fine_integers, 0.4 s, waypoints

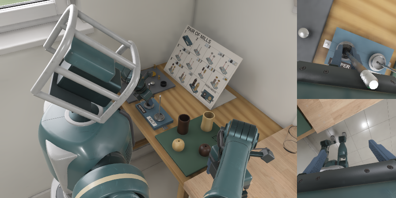R 333 -250 324, 0 0 -100, 0 -100 0, 110. L 364 426 49, 41 14 -90, 34 -94 0, 21. Base. Camera 15 -558 977, 25 71 -66, 95 -32 2
33287,-25016,32433,-31410,8,-9,11000,36369,42550,4891,-29492,-5151,-6696,2093,0,0,0

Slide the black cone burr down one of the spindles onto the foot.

33316,-24983,32458,-31417,11,-5,11000,36116,42424,4891,-29503,-5150,-6565,3354,20,-23,-3
